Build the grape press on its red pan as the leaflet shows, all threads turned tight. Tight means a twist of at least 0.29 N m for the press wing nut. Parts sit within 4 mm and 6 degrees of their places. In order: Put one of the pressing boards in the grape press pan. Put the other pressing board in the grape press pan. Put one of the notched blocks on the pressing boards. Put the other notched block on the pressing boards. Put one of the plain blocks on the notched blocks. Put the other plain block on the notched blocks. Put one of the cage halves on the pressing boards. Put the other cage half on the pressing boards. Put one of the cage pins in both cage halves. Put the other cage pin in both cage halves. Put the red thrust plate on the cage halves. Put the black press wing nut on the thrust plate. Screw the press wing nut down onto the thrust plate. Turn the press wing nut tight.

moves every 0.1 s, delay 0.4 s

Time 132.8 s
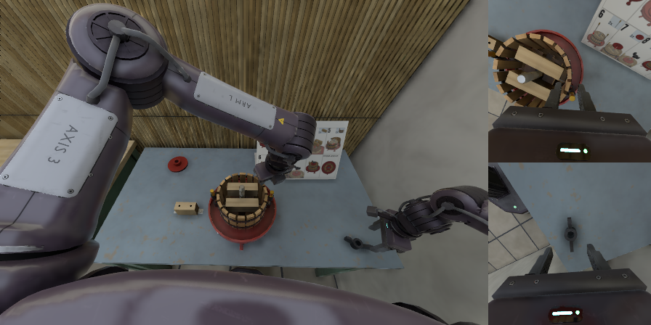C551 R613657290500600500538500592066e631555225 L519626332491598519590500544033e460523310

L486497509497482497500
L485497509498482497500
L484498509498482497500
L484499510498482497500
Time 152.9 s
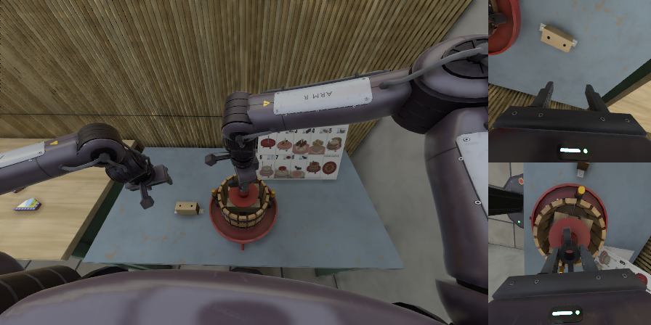C551 R499622324500600500472500596038e565527301 L424631329489594532406500467062e374550264

R502498498
R503498498
hold
hold
hold
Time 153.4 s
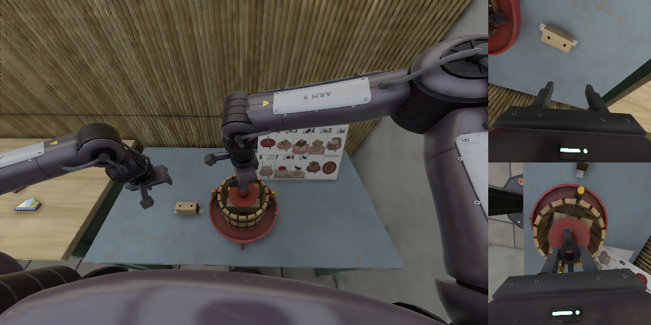C551 R499622324500600500472500596038e565527301 L424631329489594532406500467062e374550264

R501502498
R501506498
R501507498
R501505499
R501505499
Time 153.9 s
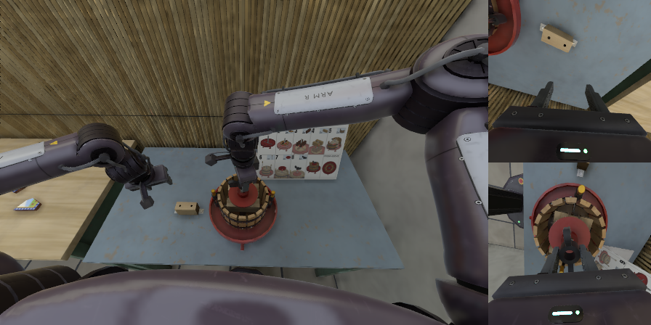C551 R499622324500600500472500596038e565527301 L424631329489594532406500467062e374550264

R501505498
R501502498
hold
hold
